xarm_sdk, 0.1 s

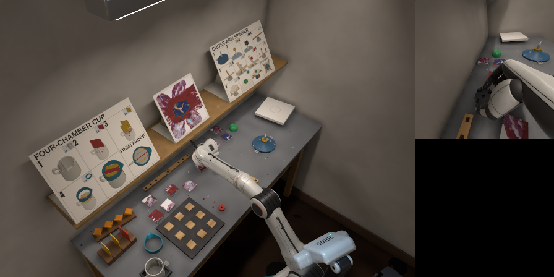R 932 -22 828, 61 10 -79, 17 -98 0, 30, tips 21 30 177, 21 101 178, 9 62 91, -14 59 81, -31 59 73. Base. Camera -181 663 2202, 59 -40 -70, -55 -83 0
arm.set_servo_cartesian([932.0, -22.4, 828.0, 179.8, -38.0, 10.1])
arm.set_gripper_position(185)
arm.move_thumb(21.2, 30.5, 176.7)
arm.move_index(21.3, 100.7, 178.0)
arm.move_middle(9.2, 62.0, 91.1)
arm.move_ring(-13.8, 58.8, 81.1)
arm.move_little(-30.8, 59.2, 73.4)
base.move(0.0, 0.0, 0.0)

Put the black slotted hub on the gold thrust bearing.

arm.set_servo_cartesian([921.8, -32.3, 841.0, 178.6, -37.8, 10.5])
arm.set_gripper_position(92)
arm.move_thumb(24.2, 57.3, 169.8)
arm.move_index(24.3, 75.9, 171.7)
arm.move_middle(9.2, 63.0, 90.0)
arm.move_ring(-14.3, 59.9, 79.9)
arm.move_little(-30.6, 59.1, 72.4)
